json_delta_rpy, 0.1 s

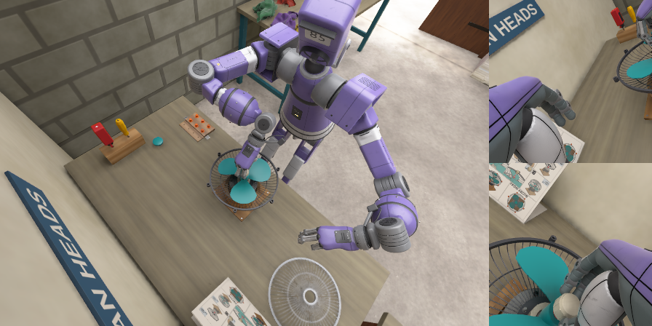R 397 33 222, 1 0 -100, 99 11 1, 25, tips 10 26 124, 25 66 126, 6 67 126, -11 43 56. L 451 377 302, 15 -17 -97, -67 71 -23, 67, tips 15 -6 125, 24 -88 125, 6 -88 125, -10 -40 66. Base. Camera 760 291 1040, -41 -30 -86, -70 71 8

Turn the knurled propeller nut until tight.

{"right": {"grip": 0.38, "thumb": {"thumb_x": 1.2, "thumb_y": -3.0, "thumb_z": 0.0}, "index": {"index_x": -0.1, "index_y": 3.6, "index_z": -0.5}, "middle": {"middle_x": 0.0, "middle_y": 4.0, "middle_z": -0.4}, "ring": {"ring_x": 0.0, "ring_y": -0.5, "ring_z": 2.5}}, "left": {"position": {"x": 8.3, "y": 14.9, "z": -14.6}, "rotation": {"roll": 0.8, "pitch": 1.0, "yaw": 3.8}, "grip": 0.73}}
